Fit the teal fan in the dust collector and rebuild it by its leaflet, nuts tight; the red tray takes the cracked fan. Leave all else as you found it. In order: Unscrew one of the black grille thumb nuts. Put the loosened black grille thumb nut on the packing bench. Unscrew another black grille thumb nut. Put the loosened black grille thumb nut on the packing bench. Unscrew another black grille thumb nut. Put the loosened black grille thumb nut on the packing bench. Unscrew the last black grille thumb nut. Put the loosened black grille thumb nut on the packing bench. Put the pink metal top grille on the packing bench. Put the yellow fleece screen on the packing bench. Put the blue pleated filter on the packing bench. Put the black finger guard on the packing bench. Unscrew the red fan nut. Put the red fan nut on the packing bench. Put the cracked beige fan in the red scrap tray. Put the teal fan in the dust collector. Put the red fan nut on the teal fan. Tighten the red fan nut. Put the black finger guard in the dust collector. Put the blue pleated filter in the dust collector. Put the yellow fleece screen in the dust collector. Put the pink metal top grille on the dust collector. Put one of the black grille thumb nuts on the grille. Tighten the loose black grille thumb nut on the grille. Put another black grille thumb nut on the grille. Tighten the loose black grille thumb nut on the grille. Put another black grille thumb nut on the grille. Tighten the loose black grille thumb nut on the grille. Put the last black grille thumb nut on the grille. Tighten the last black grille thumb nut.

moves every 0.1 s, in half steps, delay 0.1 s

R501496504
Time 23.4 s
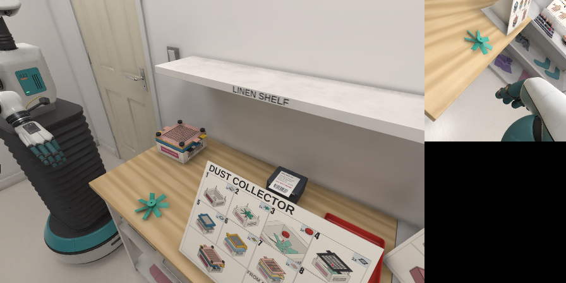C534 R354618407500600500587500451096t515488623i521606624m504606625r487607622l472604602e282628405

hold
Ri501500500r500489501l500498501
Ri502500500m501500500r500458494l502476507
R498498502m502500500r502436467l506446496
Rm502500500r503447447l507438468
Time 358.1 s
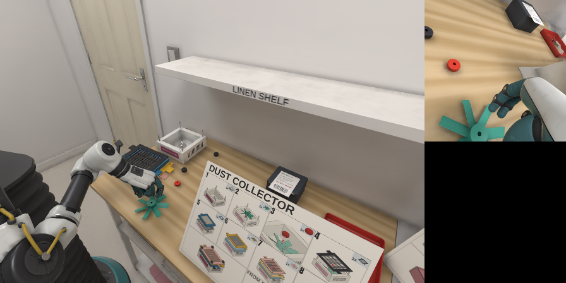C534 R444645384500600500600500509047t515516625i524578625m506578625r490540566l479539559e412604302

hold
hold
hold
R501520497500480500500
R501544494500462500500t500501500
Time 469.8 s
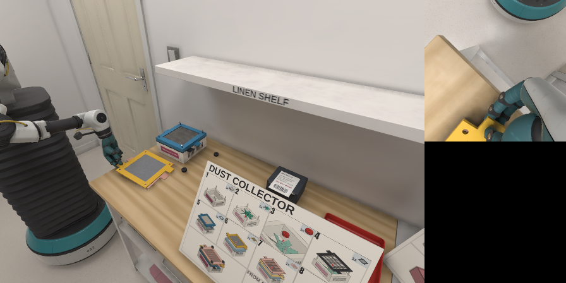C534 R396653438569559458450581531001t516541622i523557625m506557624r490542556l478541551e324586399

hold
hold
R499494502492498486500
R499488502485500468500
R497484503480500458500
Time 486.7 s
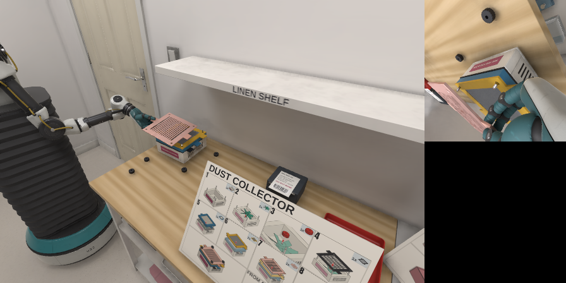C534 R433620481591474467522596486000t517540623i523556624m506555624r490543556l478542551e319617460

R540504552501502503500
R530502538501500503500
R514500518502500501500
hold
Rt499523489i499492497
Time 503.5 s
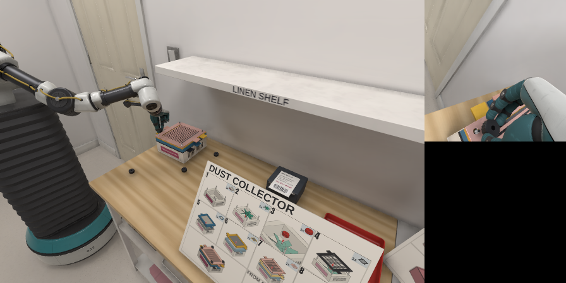C534 R438628472500600500502500600017t516532624i523564625m506565625r490543556l478542551e361579441

hold
hold
R486500497
R481504495t500513496
R483506495
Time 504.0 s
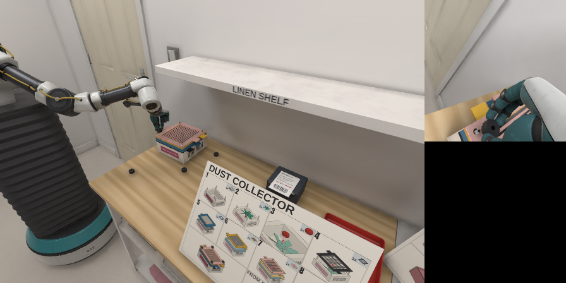C534 R437628472500600500503500600017t516532624i523564625m506565625r490543556l478542551e361579440

R490504498
R496504500
R497506501
R497508501
R496508500
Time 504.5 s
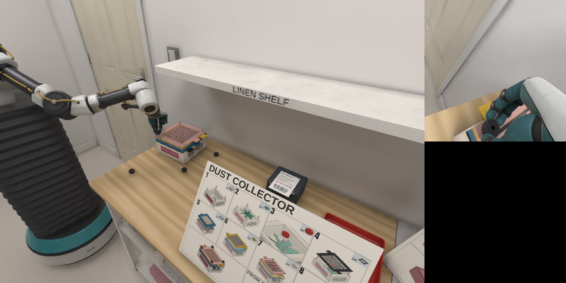C534 R435630471500600500503500600017t515533624i523564625m506565625r490543556l478542551e359581438

R496504500
hold
Rt500515495i500494498m501491497
Rt501517494i499493498m500490496
Rt501519493i499492498m500489496
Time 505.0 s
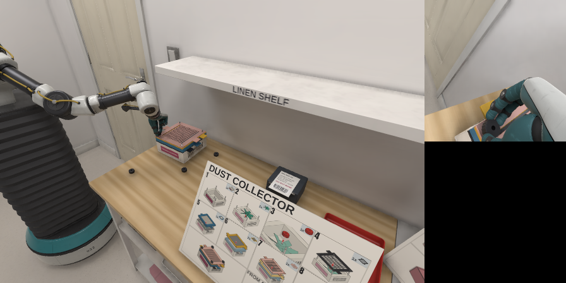C534 R435632471500600500502500600017t515532624i523564625m506565625r490543556l478542551e359581438

R496498499500516500500t501522491i499491497m500488495
R496498499500548500500t502523491m500488495
R496498499499572497500
R494498500499578497500i498491497
R495498502501578498500
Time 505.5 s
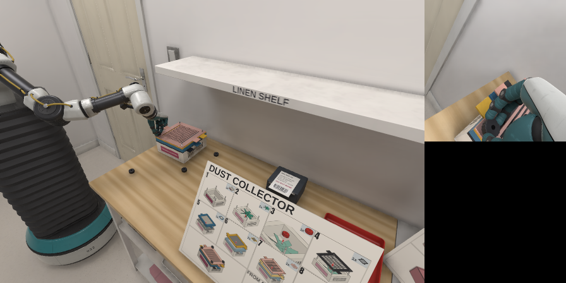C534 R435632471500600500530500595016t515533623i524564625m507565625r490543556l478542551e353584428

R495498502502580501500
R495498502500582500500
R497498503500582500500
R497498503501584498500
R497498501500592500500
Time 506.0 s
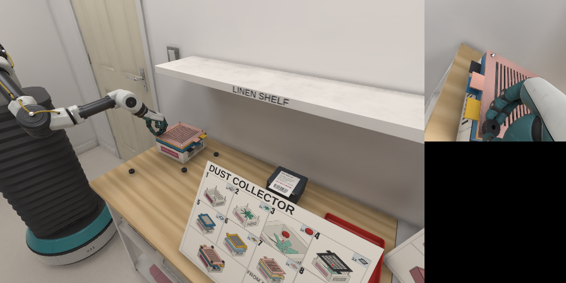C534 R435632472500600500585500553016t515534623i524564625m507566625r490543556l478542551e344589420

R497498501498608499500
R497498501498620499500
R497498501498624499500
R497498501499624502500
R497498501499622502500
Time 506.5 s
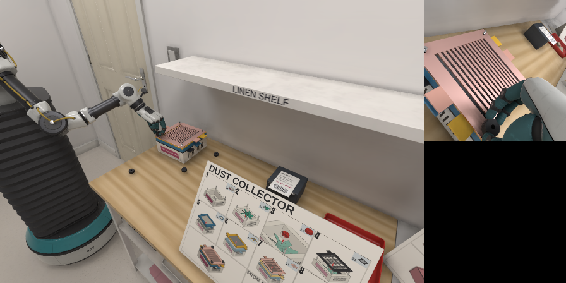C534 R435632472501600501593500463016t515533623i524564625m507565625r490543556l478542551e342603445

R496498499497616501500
R496496499497606501500
R496496499497592501500t502518494i499492498m499489496
R494496500499562502500t500507498i499497499m500496499
R492496499499524502500t500499500i500501500m500501500
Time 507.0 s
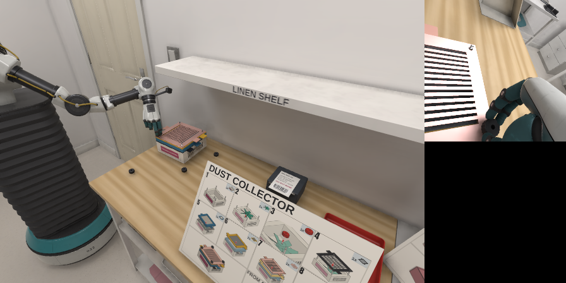C534 R436632473501600501522501402016t516533623i524564625m507565625r490543556l478542551e352593473

R493496497500476500500t499497500i500503500m500503500
R493496497500438500500t499496500i500504500m500505500
R494496498500414500500
R496496499500396500500i500502500m500501500
R496498499500384500500t500496500r500498504l500499503
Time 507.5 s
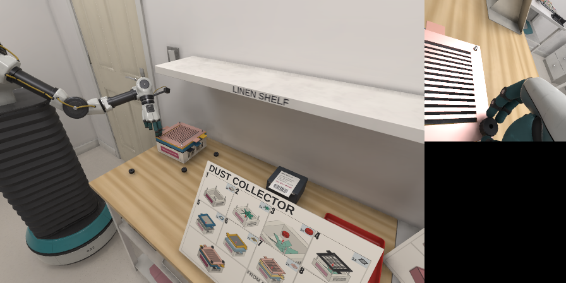C534 R435632472500600500545500411025t516529624i524569625m507570625r490543556l478542551e349598467

R497496497501378498500m500499500
R498494499501376498500t500496500r500498507l501498506
R497494501501376498500m500501500r500500504l501499503
R497494501502380501500r500500504
R497494501502394501500r500500502l500500502
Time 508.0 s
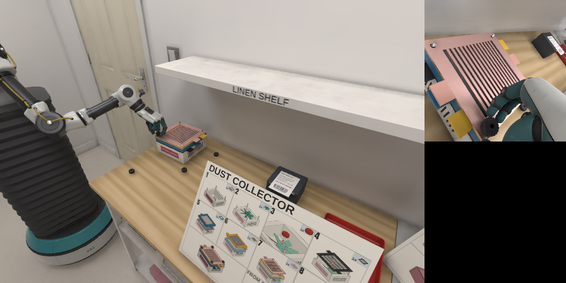C534 R435632472500600499600500495030t515525624i524569625m507569625r490541562l478539556e341600434

R498494499503406499500r500500502l500500503
R500494500503416499500r500500502l500500502
R500494500502420501500l500500502
R500494500502420501500r500499501l501500501
R500494500502420501500t500503500i500496500m500496500r500499501
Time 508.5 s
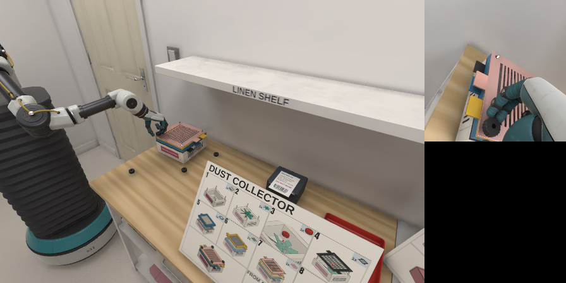C534 R435632471500600499571501570030t515524624i524569625m507570625r490541565l478539559e346586419

R503494499502420501500
R500496500502420501500i500496500m500496500
R497496503500428500500t500502501i500501500m500501500
R494494504500454500500t500502501
R495494502500492500500t500503500
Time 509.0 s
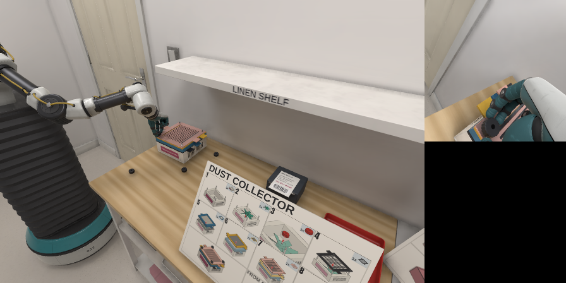C534 R436632471500600500510500600025t515527624i524567625m506567625r490540566l479539559e357582435

R495496496498534499500t500501500i500499500m500499500
R495496496498566499500t500507498i499495499m500495499r500500499l500500499
R494496498500580500500t501516495i499491498m499491497r500500497l500500497
R495496502501580498500t502524491i498487496m499487495
R497496503501580498500t502520492r500500497
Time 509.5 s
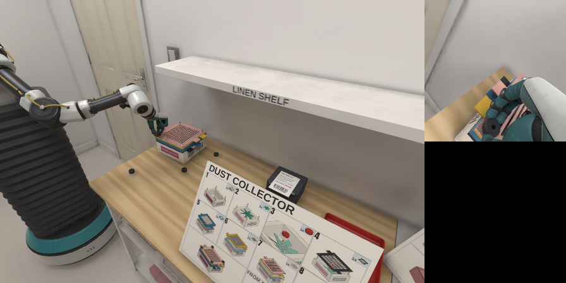C534 R435632471500600500539501592019t515533623i524566625m507567625r490540565l479539558e352584425

R497494503501580498500r500500497l501501498
R497494501501580498500i498489497m500488496l501501498
R499494502501582498500r500500497l501501498
R499494502500588500500r500500497l500500498
R497496501500604500500
